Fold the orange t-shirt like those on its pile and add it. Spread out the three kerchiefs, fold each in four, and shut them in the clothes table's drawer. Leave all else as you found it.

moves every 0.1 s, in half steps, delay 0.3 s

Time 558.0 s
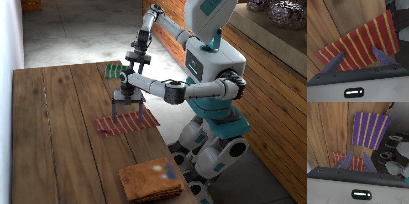C532 R484737670481594472591527530039e511665762 L481764621500600501600500503116e532685566

hold
R498500496498500502500 L502488500498502500497
R498502494496500504500 L502472500498502500492
R495502492496500506500 L500466500500498504493
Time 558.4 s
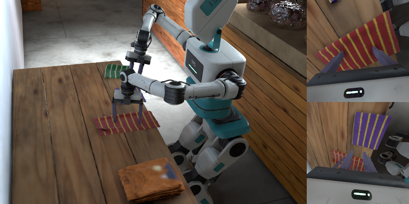C532 R484737670481594472591527530039e511665762 L481764621500600501600500497116e532685566

R495504488497500508503 L500470496503496508490
R496510478495498512500 L503472490503492516500
R500514470493498517504e491496489 L507474483504488524478
R501518464491500517500e486492479 L514476477506488528500
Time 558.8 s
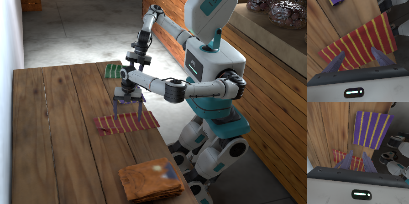C532 R483737668478593470590531530039e511666762 L481758621498600500600502497108e533682564

R501520458491500517500 L518478473506488528491
R501522458491498517500 L516486475506488528500
R501520458491498517500 L514492479508490527492
R499520460489496515500 L513496483508494527500
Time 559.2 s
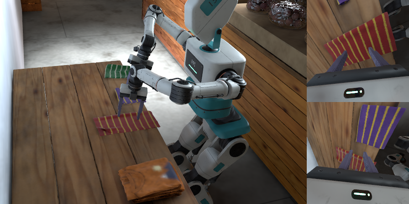C532 R483740661467588465586543528043e508665757 L483753616480598503598520506078e542677552

R499520460489496515503 L511498485506496530492
R497520460491498513500 L511500489506496530500
R497520458491496513500e473518460 L511504489506498530492
R497522456491496515500e471524460 L511506491506498530500
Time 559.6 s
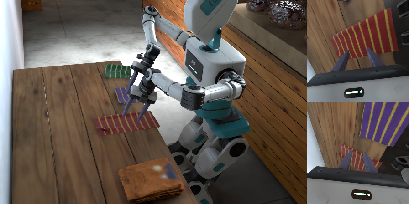C532 R483745652458581459579555527043e502667750 L486751612458591506590541514062e551678542

R497524458491496515500e472532456 L509508493506498530492
R495524456491498515500 L509512493506496530500
R495522458491498513500 L510514495506496528500
R498514474 L506508498503498518500
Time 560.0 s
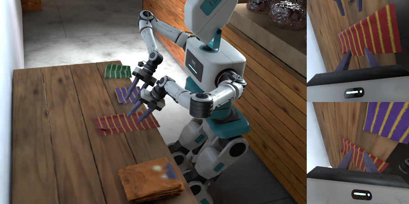C532 R483750643451573452572564525046e496673741 L489752610439578509578559518046e558684535

R499504492498498502500
L500500500
hold
B498500500
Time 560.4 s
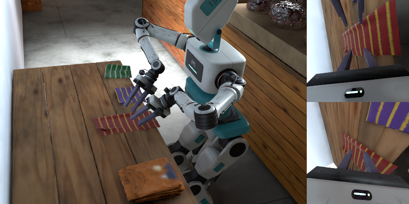C532 R482754636447567448567570522046e492678735 L491754609426567510567571522046e561691532

B490500500
B477500500
B462500501
B451500501
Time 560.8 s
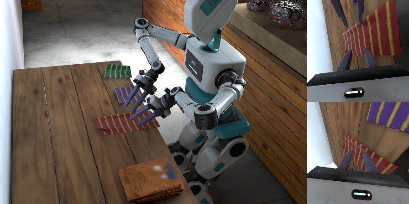C532 R482754636447567448567570522046e494678736 L491754609427567510568571521046e563691533

B447500501
B451500500
B461500500
B475500500
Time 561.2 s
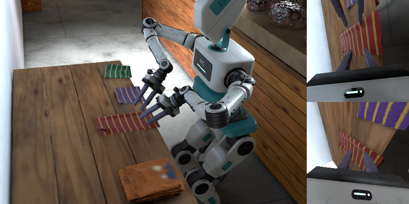C532 R499753641447567448567571523046e512678741 L508754614427567510567571521046e582691539

R498502500500500500500 B490500500
hold
hold
hold
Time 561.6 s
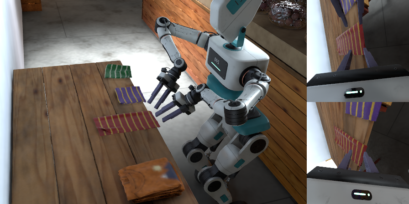C532 R514753646447567448567571522046e524678745 L523753619426567509567571521046e593691542

hold
hold
R500502500 L500502500
R498514500 L496512502
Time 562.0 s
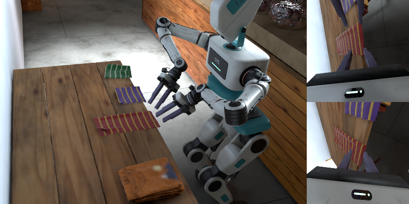C532 R513753646447567448567571522046e524678745 L522754619427567510567571521046e593691542

R494526498 L490524505502500500500
R492532499 L488532503
R490532497 L490532499
R484530495 L484530495
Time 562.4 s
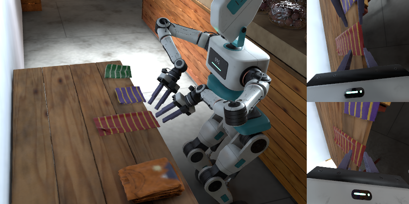C532 R512756646447567448567571522046e523681745 L521756619427567510567571522046e592693543

R477528492 L477528492
R483524493 L483524493
R494522498e497508492 L494522496
R498518500 L500520500
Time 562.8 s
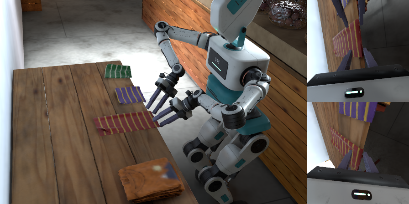C532 R510762645447567448567571522046e522684744 L518762619427567510567570522046e591696543

R500518500 L500518500
R504512502 L504510502
R508504503 L510506503
R512504505 L512506503
